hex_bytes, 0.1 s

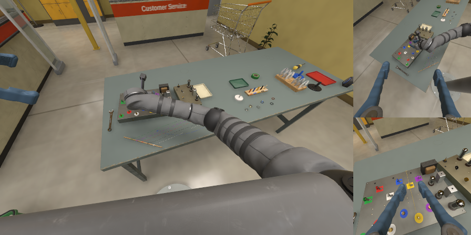R -168 488 543, -1 60 80, 100 -2 3, 35. L -371 167 240, 36 73 58, 66 24 -71, 124. Camera 618, 0 80 60, 100 0 0

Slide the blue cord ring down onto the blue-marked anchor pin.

73F8537217E27DE82FB7B800800800800800800000
